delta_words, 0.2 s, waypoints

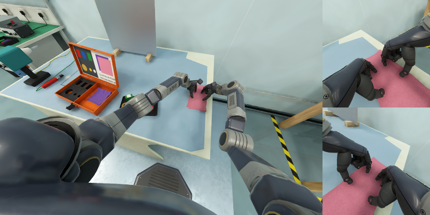R 309 599 529, -36 93 1, 3 0 100, 34, tips 15 13 125, 15 81 125, 6 44 74, -10 40 66, -21 39 59. L 243 597 548, 31 93 -18, -50 -1 -87, 34, tips 15 -13 124, 15 -81 125, 7 -43 74, -10 -41 66, -21 -39 60. Base. Camera 616, 0 82 58, 100 0 0

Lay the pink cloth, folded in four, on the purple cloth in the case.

R left 1 down 5 tipaway 0 open 1t500499500i500500500m500500500r500500500l500500500 L down 4 tipaway 0 close 1t500500500i500499500m500500500r500500500l500500500 B500500500
